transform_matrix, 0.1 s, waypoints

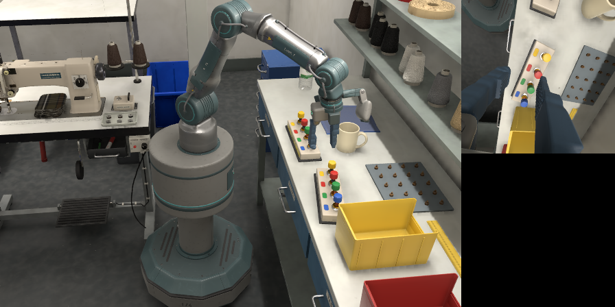R 517 -266 197, 11 7 -99, 97 19 12, 50. Camera 357 -1580 1025, -10 82 -56, 99 12 0
matrix: -0.201 0.973 0.110 0.517 0.978 0.194 0.070 -0.266 0.047 0.122 -0.991 0.197; gripper: 0.050

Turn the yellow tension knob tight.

matrix: -0.202 0.973 0.110 0.513 0.978 0.194 0.081 -0.268 0.057 0.124 -0.991 0.209
